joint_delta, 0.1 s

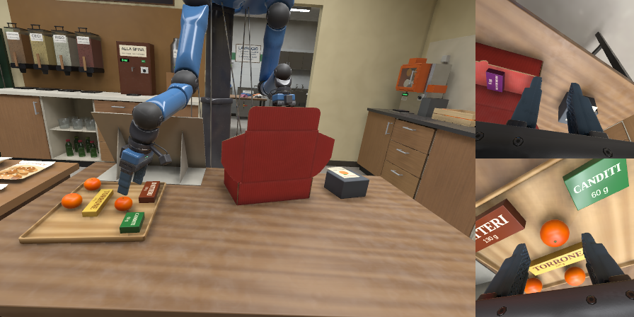R joints 40 19 63 -18 -84 94, 388 -567 96, -21 -22 -95, 74 -68 0, 67. L joints -27 -25 137 -5 -97 16, 305 122 238, 26 -4 -97, 17 98 0, 34. Torso joints 832. Base. Camera 1117 -684 424, -78 54 -32, 55 83 6

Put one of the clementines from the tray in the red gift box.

R522519405495579504497 B500500500
